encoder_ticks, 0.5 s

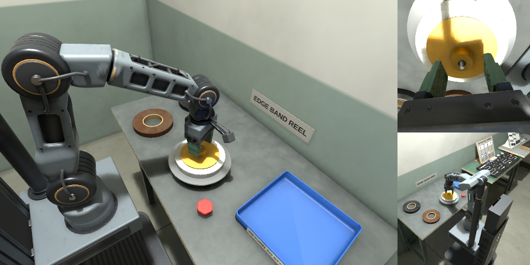R joints 12 2 114 0 64 -126, 417 -80 931, 0 -1 -100, -92 -40 1, 60. Torso joints 359. Base. Camera 136 -482 1421, 42 62 -67, 84 -55 2
2190,2073,3344,2042,2777,615,60,359,0,0,2048

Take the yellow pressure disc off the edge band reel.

2184,2101,3376,2046,2716,620,20,359,0,0,2048
